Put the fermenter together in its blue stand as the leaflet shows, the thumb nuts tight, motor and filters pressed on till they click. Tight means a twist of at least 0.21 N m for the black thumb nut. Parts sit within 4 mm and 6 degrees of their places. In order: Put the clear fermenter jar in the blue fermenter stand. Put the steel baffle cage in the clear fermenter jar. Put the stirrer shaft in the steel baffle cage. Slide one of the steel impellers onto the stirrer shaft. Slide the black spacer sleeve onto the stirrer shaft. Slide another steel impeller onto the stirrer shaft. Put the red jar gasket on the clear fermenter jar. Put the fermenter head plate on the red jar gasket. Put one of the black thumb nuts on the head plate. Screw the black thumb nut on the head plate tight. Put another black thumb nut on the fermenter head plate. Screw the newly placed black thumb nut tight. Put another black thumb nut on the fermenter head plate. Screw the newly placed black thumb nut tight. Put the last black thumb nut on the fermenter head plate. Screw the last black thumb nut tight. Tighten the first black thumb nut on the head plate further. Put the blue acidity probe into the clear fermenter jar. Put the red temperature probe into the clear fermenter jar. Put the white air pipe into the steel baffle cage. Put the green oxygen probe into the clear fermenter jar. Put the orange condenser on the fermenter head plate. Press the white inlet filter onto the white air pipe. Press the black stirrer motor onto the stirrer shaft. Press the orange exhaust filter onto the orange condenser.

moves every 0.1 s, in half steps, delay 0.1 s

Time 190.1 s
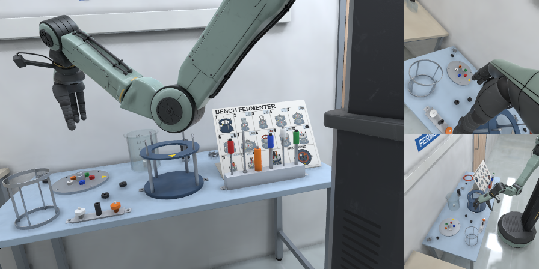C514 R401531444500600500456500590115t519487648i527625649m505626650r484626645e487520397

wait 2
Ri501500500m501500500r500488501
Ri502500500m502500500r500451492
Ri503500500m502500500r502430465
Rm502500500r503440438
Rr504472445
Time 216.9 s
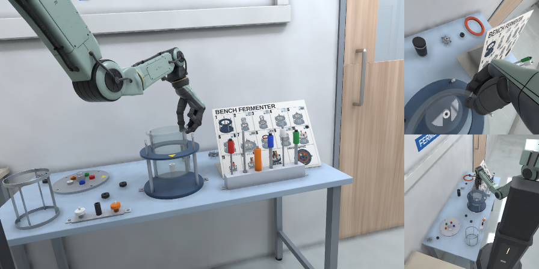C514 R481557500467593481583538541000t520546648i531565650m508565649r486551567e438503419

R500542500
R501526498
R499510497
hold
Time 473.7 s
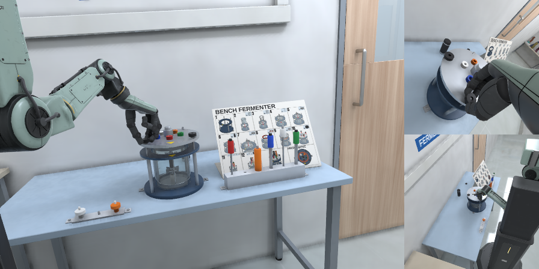C514 R447555474500600501580499560016t513537648i532569649m508576650r486552567e416517368

R505500496497520501500
hold
R506500494500504500500t520533487i497488495
hold
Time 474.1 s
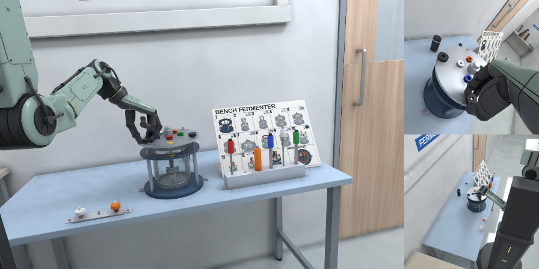C514 R446555475500600500587500550016t511537648i531568649m507576650r486552567e416517371

hold
R506500494498518499500
R506500494498528499500t521533487i496487495m500480491
R507500495499522502500
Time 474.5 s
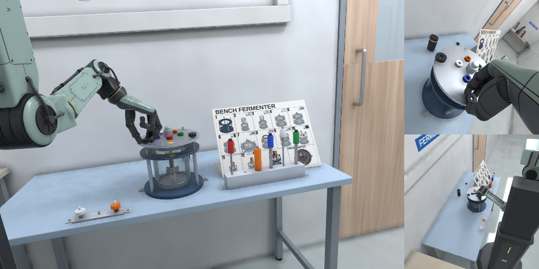C514 R447555474501600500590499543016t515537648i532570649m507576650r486552567e416517372

hold
R504500498
Rt513533487i496483494m500483492
R504500498498506499500
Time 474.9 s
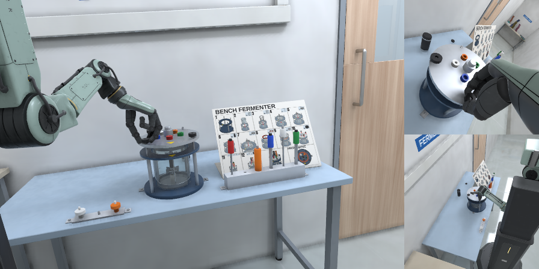C514 R447555474500600501592500538017t520537648i531571650m507574649r486552567e416517374

R504500498498520499500
R504502498500536500500
R503502499500544500500
R501502498497544501500t510533487i496483493
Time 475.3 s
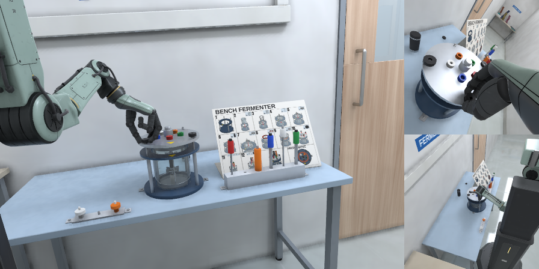C514 R447555474500600501598500521017t522536649i531571650m507574649r486552567e416517377

R501500498497528501500
hold
hold
Rt507525491i497488495m500487494
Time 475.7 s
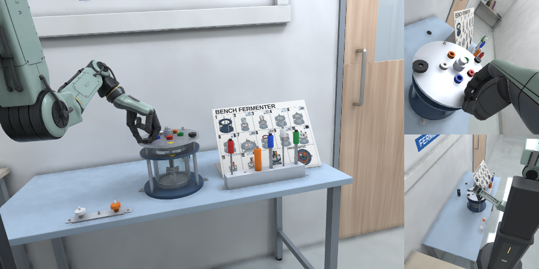C514 R447555474500600500600500506017t521536649i532571650m507574650r486552567e416517383

Rt502509498i499496499m500495498
Rt500499500i499500500m500501500
Ri499500500
Rt500499500i499501500
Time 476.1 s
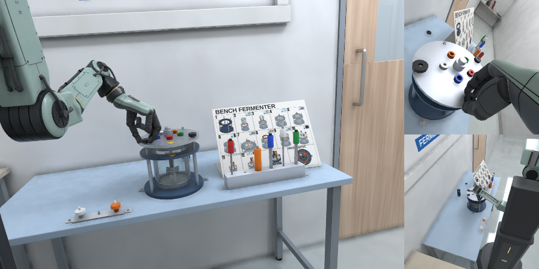C514 R447555474500600500600500505020t521535649i532572650m507576650r486552567e416517384

Rm500501500
R501502498t501498500i500503500m500503500
Rt500495500i500509500m500507500r500499503
Rt500491499i500515499m501510499r500497507
Rt499493500i500517499m501509500r500497508
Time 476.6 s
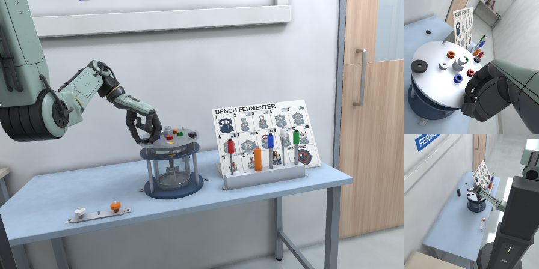C514 R447555474500600500600500505029t521531649i532577650m507581650r486551569e416517384

Rt499496500i498514499m501504500r500498508
Ri499504500
Ri499497501r500500504
Ri500494501
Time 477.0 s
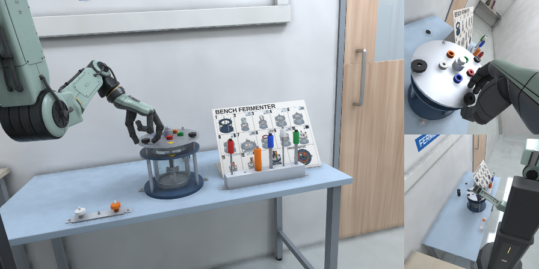C514 R447555474500600500600500505045t520525649i530592649m508587649r486548578e416517384

Rt500501500
Ri500496500
R500500500500494500500
R500500500500466500500
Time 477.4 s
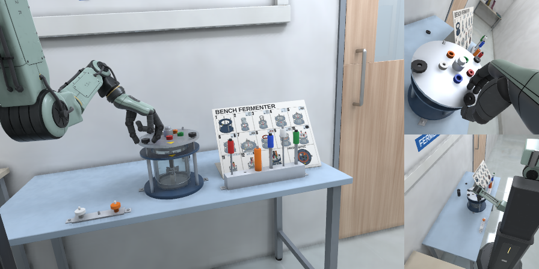C514 R447555474500600500600500506042t520526649i530587650m509587650r486548580e416517384

R500502500500436500500i501499500
R499502497500424500500
R499502497502430501500
R500502500502436501500
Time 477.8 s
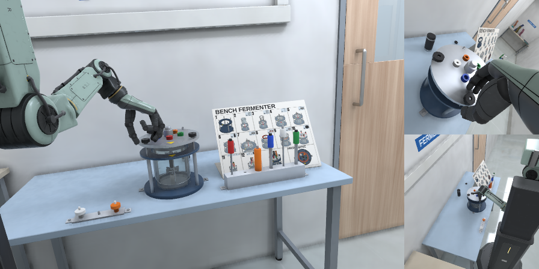C514 R447555474500600500587500550041t520526649i531586650m509587650r486548580e416517373

R500502500500438500500
R500502500500440500500
R500502500502442501500i500501500
R499502497502444501500
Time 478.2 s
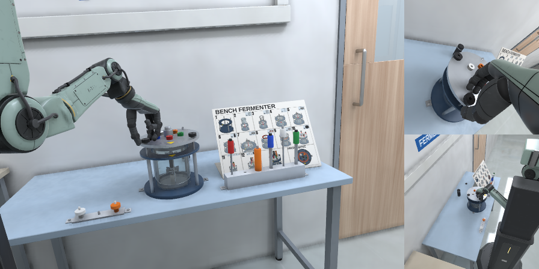C514 R447555474500600500555500584041t520526649i531585650m509587650r486548580e415517365

R500502500502452501500
R500500500500474500500
hold
Ri499500500
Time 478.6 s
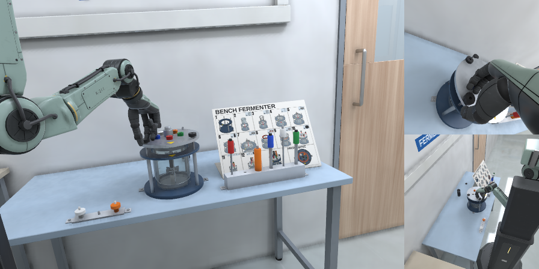C514 R447555474500600500530500596042t520526649i531586650m509587650r486548580e413517365

hold
Rt500502500i500498500m500498500
Rt500505500i500496500m500495500
Ri500496500
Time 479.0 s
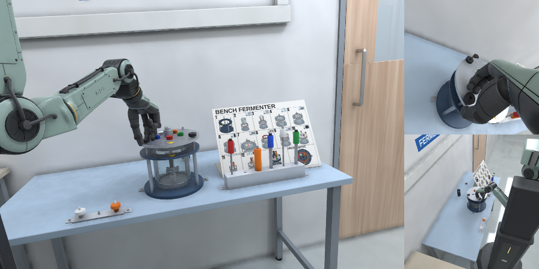C514 R447555474500600500530500595040t520527649i531586650m509586650r486548580e413517365

Rt499505500i500496500m500495500
Rt499504500i500496500m500495500
Rt500504500i500496500m500495500
Rt500504500i500496500m500495500
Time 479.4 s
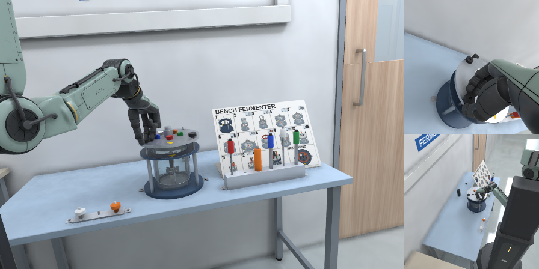C514 R447555474500600500530500595028t519532649i531580650m508579650r486548580e413517365

Rt500499500i500495500m500495500
Ri500495500m500495500
Ri500495500m500501500
Rt500503500i500499500m500499500
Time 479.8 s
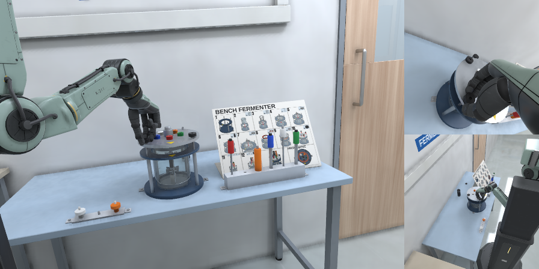C514 R447555474500600500530500595024t519532649i531575650m509575650r486548580e413517365

Rt501516496i499495498m499493497r500500498
R500502500t503528491i498489496m499486495r500500496
Rt502525492m499488495
Rm499488495r500500496
Rt502525492i498488496r500500497
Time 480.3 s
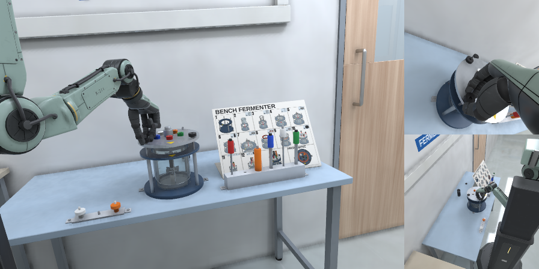C514 R447555474500600500530500595020t520535648i530574650m508574650r486548576e413517365

Rr500500497
Rt503529490i498487496m500486494r500501497
Rt504532488i498485495m500485493r500501497
Rt504533488r500501497
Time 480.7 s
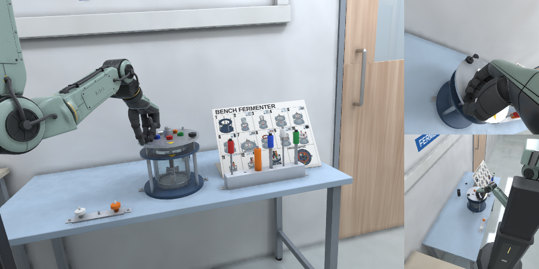C514 R447555474500600500530500595020t519535649i530574649m508574650r486549572e413517365

Rr500501497
hold
R500500500500504500500
R500500500500524500500r500502499
